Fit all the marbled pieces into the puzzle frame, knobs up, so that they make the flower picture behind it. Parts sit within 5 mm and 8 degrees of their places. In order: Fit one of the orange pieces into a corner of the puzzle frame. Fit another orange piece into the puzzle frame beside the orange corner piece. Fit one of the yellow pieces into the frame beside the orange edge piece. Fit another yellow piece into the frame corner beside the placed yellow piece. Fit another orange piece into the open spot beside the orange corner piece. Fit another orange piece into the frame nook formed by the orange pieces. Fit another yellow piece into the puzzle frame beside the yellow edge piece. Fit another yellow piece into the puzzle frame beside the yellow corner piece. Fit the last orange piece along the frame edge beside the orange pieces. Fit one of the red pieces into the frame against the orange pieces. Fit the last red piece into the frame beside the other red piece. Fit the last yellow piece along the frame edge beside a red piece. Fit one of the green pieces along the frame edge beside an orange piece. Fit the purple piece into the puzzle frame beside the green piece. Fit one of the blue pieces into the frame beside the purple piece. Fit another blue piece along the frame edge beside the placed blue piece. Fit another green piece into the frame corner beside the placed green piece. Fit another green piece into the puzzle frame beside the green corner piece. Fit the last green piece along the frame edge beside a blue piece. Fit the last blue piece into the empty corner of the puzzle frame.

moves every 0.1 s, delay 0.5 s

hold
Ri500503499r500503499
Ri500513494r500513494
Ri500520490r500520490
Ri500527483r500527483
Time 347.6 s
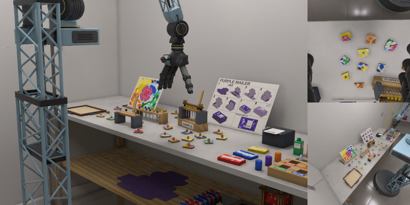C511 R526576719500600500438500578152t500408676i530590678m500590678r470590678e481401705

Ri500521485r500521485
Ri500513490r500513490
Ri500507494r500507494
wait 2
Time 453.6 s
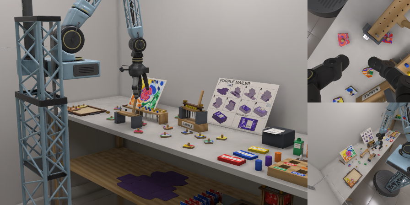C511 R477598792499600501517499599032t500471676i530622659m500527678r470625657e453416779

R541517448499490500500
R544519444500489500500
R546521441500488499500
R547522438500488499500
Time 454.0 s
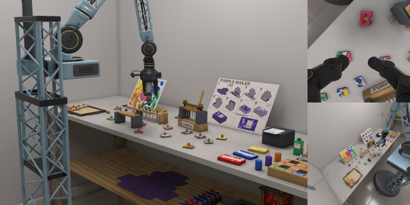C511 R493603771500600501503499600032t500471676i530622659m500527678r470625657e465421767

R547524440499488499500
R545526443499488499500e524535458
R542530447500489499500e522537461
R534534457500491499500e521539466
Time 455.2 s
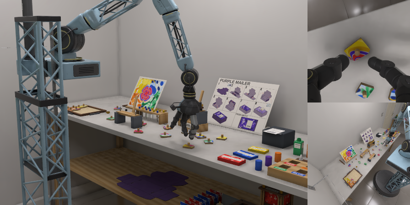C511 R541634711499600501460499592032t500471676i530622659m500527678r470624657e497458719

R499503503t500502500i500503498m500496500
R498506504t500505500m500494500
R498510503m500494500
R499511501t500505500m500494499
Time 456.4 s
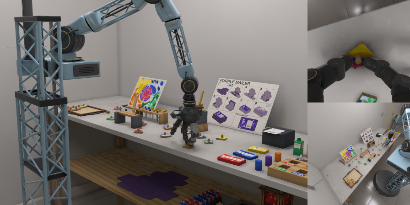C511 R541642712500600501460499592015t500478676i530625657m500517678r470625657e500464718

R498489502t500503498i500495504m500490496r500495504
R495475506500501500500t500506497i500493506m500486494r500493506
R487461518500504500500i500492506m500488495r500492506
R476455532500507500500i500492506m500489496r500492506
R464456549500511500500t500506498i500492506m500491497r500492506
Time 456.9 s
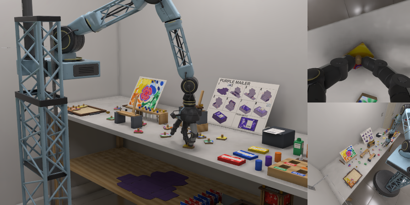C511 R541642712500600500460500592009t500482676i530625657m500515679r470625657e500464718

R454461561500514501500t500507498i500492505m500490496r500492505e475454555
R450467567500515501500i500492505r500492505
R450471567500515501500i500492505m500489496r500492505
R453475563500514501500i500492505r500492505
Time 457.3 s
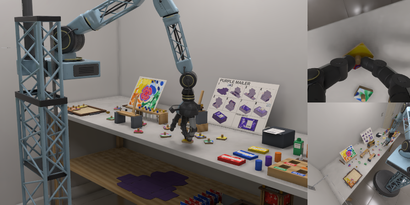C511 R539633715500600501462500592007t500482675i530618662m500512677r470618663e497456721

R456477558500513501500i500492504r500492505
R458479556500513501500i500492504r500494503
R458480555501512501500e468479536
R458481555501512501500e467480530
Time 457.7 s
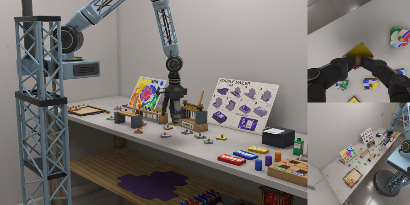C511 R522617737501600500479500598007t500482675i530608669m500513678r470608669e486437741

R459482554500512501500i500498501r500498501e467482527
R460484555500512501500e467484527
R459484555500513501500e467485526
R458486554501513501500e469488525
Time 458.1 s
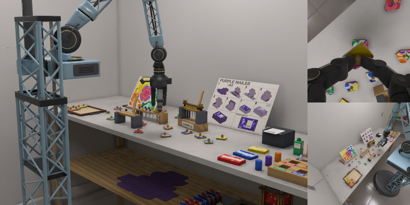C511 R503607761501600500499500600007t500482676i530598674m500512678r470599675e473426761

R460489553501512500500e472491523
R460493552501512500500e475495523
R461496553501512500500e478498524
R460499553500513501500e481501526
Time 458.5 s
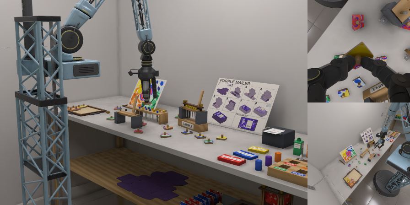C511 R486600783500600500516500599007t500482676i530595676m500512678r470596676e459418773

R460502553500513501500e484504526
R460504553501512501500e486507527
R459506553501512500500e488509528
R460507553501512500500e489511529
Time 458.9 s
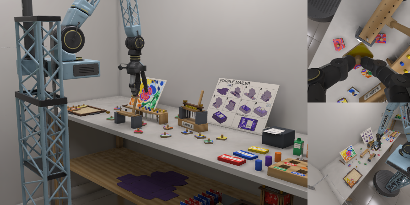C511 R470595804501600500532500595007t500482676i530595676m500512678r470595676e446414784

R460508552501513501500e486512532
R460509552501513501500e480512535
R460509552501512500500e475514536
R459510554501512500500e471516536
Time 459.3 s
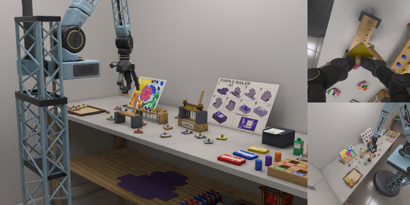C511 R453596825500600499548500588007t500482676i530595676m500512678r470595676e438415796

R457511556501513500500
R455514559501514501500
R452516563501514500500
R449518567501515500500
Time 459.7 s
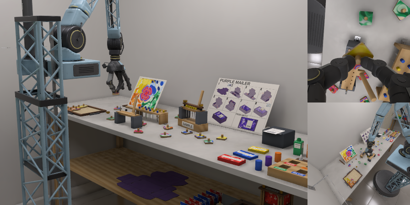C511 R437599846500600500563500578007t500482676i530595676m500512678r470595676e431420810

R445520571501516500500
R444522572501516500500
R444523573501516500500
R445525572501516500500e459547535
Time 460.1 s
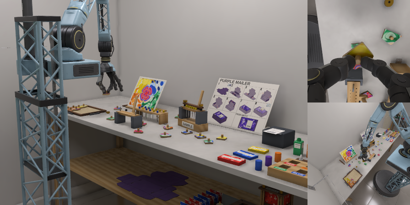C511 R419604869500600500576500565007t500482676i530595676m500512678r470595676e418427825

R448527568501516500500
R456531558501514500500
R467536544502510500500
R481537527502506500500
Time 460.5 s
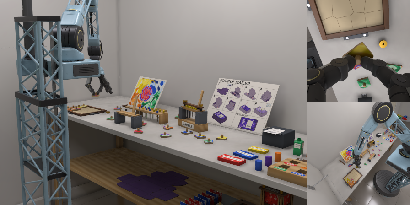C511 R398612897500600499588500547007t500482676i530595676m500512678r470595676e400441842

R493533513
R499522505
R501511501
R501502500t500506498m500492497r500499500
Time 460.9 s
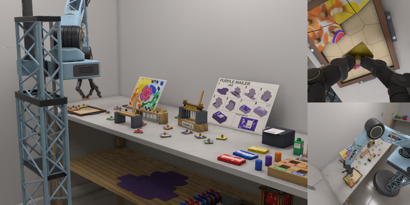C511 R378621921500600498596500528007t500482676i530595676m500512678r470595676e384462855

Rt500503498i500501500m500495498r500500499
Rt500503499i500505497m500496499r500505497
Ri500508496r500509496
Ri500508496r500509496
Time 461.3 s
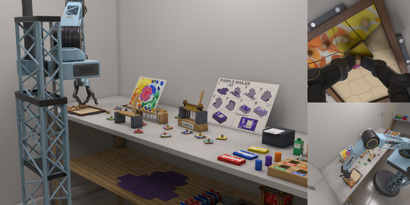C511 R370635932500600499598500521007t500482676i530595676m500512678r470595676e379476861

Ri500506497r500506497
R501499499i500504498r500504498
hold
hold
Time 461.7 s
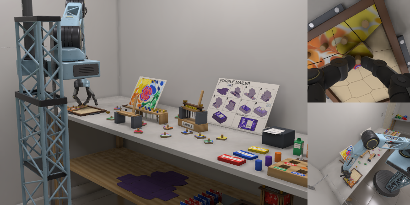C511 R371637932500600500598500521007t500482675i530597676m500513678r470596675e379476861

R500500500500501500500
Rt500503499i500501499m500495498r500501499
hold
R500501499500501499500
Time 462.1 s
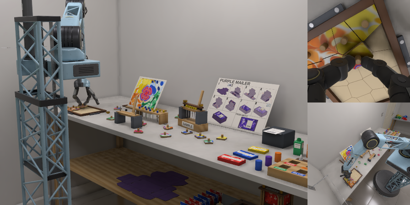C511 R371637932500600500598500521008t500482676i530605671m500513678r470605671e379476861

R500502499500501498500
R500504499
R501505499500501499500
R501506499
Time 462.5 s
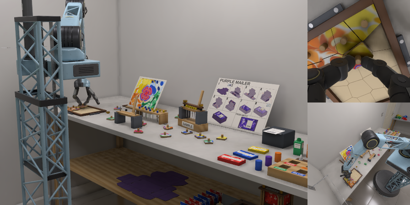C511 R371637932500600500598500520008t500482676i530606670m500513678r470607670e379476861

R499506500
R498505500
R499504499
R500502499
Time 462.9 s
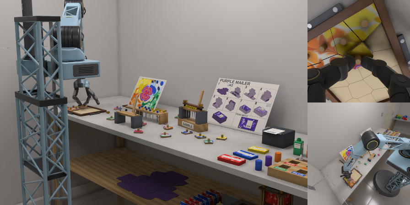C511 R371638931502600500598498519008t500482676i530607670m500513678r470608670e377477861

hold
Rr500499501
Rt500504498i500498501m500493497r500497501
Rt500505498i500495503m500492497r500496502
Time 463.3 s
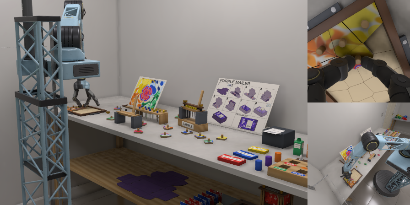C511 R370640931502600500598498518008t500482676i530607670m500513678r470608670e376479862

Rt500503499i500498501m500496498r500499501
R500501500t500500501i500502499m500499500r500503499
Rt500499500m500501500
Rt500498500m500501500
Rt500498500m500501500
R500500499t500497500m500501500
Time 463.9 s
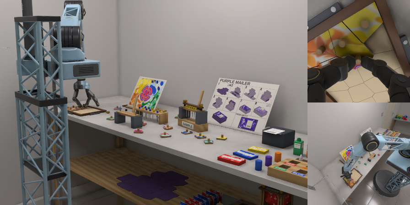C511 R370641931502600500598498518007t500482675i530606670m500513678r470605671e376479862

R500495499t500494501m500505500
R501485499t500489501i500509494m500511500r500508494
R506473495500499500500t500489501i500513491m500511500r500512491
R515462487500497500500t500494500i500513490r500513490
R528459477500495500500t500499500i500509493m500503500r500509493
R542463465500493500500i500506495r500506495
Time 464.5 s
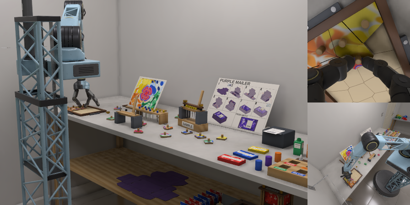C511 R370640931502600500598498518011t500480675i530607670m500515678r470608670e376479862

R554469455500491500500
R561472448499489500500e550455474
R565473445499488500500i500501499r500501499e553458471
R566474444499488501500
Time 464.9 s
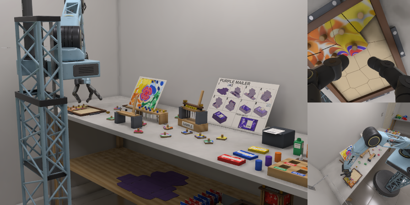C511 R373631929502600500598498520032t500471676i530618662m500526678r470618662e378470858

R565476445499489501500
R564478446499489500500
R562480446499489500500
R561482448499489500500e538477464
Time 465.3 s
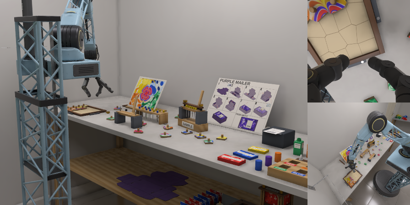C511 R396616910502600501594497534032t500471676i530624657m500526678r470624657e393451849

R560483449499490500500e527479467
R559484450499490500500e518482471
R559485450499490500500e515483473
R560486449499490500500e515486475
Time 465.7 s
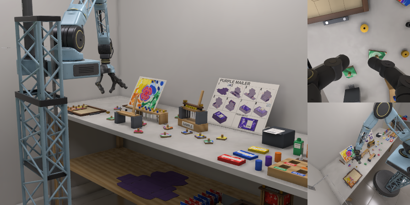C511 R422607888501600502587498549031t500472676i530624657m500527678r470624657e413436835

R560487448499489500500e515489477
R559488449499489499500e514491479
R558490449499489499500e514495482
R558490451499490500500e515497484
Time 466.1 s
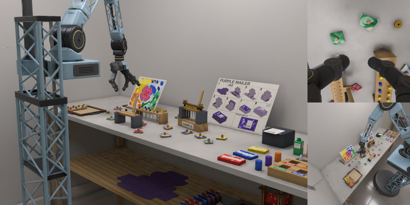C511 R446600867501600502579498562031t500472676i530625657m500526678r470624657e426427821

R557492452499490500500e522498480
R555493453499490500500e529499475
R555494453499490499500
R554494453499490499500
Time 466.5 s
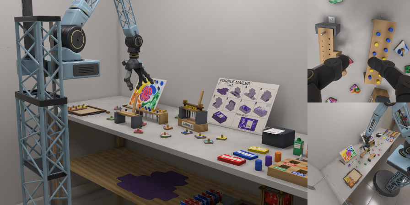C511 R470595847501600502569498573031t500472676i530625657m500526678r470624657e433422811

R555496453500490499500
R557497451500490500500
R560498448499490500500
R561498447499489500500
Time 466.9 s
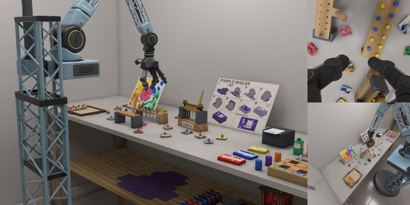C511 R493591828500600501558499582031t500472676i530625657m500526678r470624657e443421801

R562499447500489499500
R564501446500489499500e534517467
R564504444500489499500e535522468
R564510445500489500500
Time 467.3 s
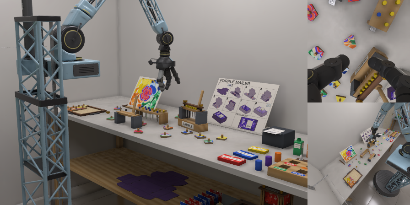C511 R516590808500600501545499589031t500472676i530625657m500527678r470624657e457422788

R564515444500489499500
R565520444499488499500
R562527446499489499500
R556537452500490499500
